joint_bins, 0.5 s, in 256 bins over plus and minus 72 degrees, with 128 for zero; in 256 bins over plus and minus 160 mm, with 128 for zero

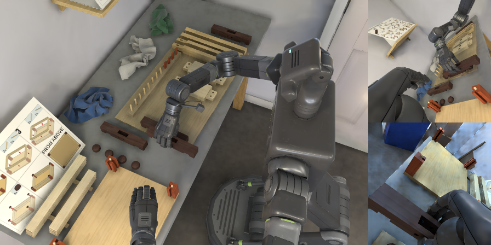R joints 58 28 -60 104 72 -72 -14, 431 -8 93, 0 -1 -100, 22 98 -1, 30, tips 15 23 124, 21 68 125, 4 68 125, -13 68 121, -28 66 109. L joints 16 90 -7 103 146 -64 -76, 394 334 265, 24 -37 -90, -19 89 -42, 96, tips 15 12 123, 21 -106 124, 4 -106 125, -13 -107 122, -28 -104 102. Torso joints 288. Base. Camera 183 617 1223, 16 -53 -83, -97 -25 -3

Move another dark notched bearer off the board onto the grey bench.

121 119 121 118 118 137 127 42 128 128 128 128 128 128 128 128 128 128 128 128 128 128 128 128 129 128 128 129 129 127 255 128 128 128 128 128 128 128 128 128 128 128 128 128 128 128 128 128 128 128
